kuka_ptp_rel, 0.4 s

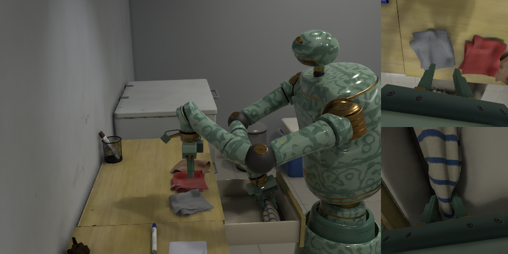R joints 79 2 -102 94 111 -94 32, 309 60 658, -35 -1 -94, 94 0 -35, 30. L joints 89 22 -59 79 123 -140 97, 612 147 864, 0 -1 -100, -9 -100 2, 40. Torso joints 184. Base. Camera 632 1461 1482, -2 -94 -33, -100 3 -3

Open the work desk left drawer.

R: PTP_REL {A1 0.85, A2 -0.34, A3 -1.08, A4 1.89, A5 -3.77, A6 0.39, A7 3.18}
R: GRIP(39.9)
